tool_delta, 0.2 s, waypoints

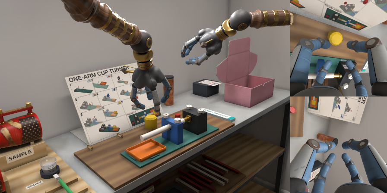R 193 225 1225, -66 58 48, 2 -63 78, 34, tips 0 -27 179, 26 0 178, 0 27 179, -26 0 178. L 13 375 1034, 12 95 30, -26 -27 93, 69, tips 0 44 179, 45 0 179, 0 -45 179, -44 0 179. Base. Camera 515, -2 32 95, 100 5 0

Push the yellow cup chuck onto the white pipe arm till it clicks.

R500500500500500500499t500500500i500500500m500500500r500500500 L511518529489493481499t500500500i500500500m500500500r499500499 B500500500
